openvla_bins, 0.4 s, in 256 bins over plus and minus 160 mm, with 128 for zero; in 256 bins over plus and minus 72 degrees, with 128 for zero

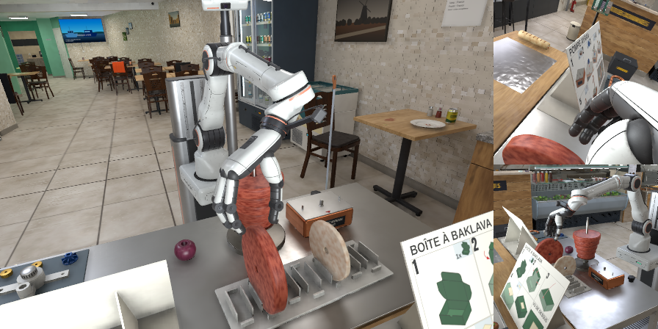R 20 119 620, 14 98 16, -91 19 -36, 58, tips 21 27 176, 29 106 178, 6 106 178, -18 106 172, -39 110 155. Camera 571, -4 -91 -40

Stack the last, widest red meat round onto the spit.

129 132 129 128 128 128 108 128 128 128 128 128 128 128 128 128 128 128 128 128 128 128
